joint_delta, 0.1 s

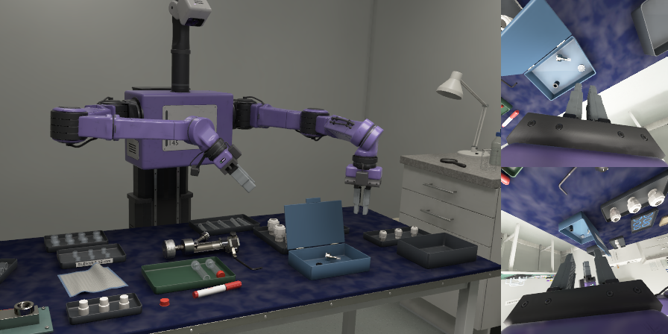R joints 93 46 86 120 -90 -52 34, 485 10 237, 35 61 -71, -87 50 0, 37. L joints 89 27 92 47 -56 -111 4, 666 272 180, 0 0 -100, 79 62 0, 14. Torso joints 733. Base. Camera 1720 -790 581, -82 53 -20, 54 84 4

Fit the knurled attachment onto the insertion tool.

R490475492489466510523500 L444494476488447604494500 B500500500
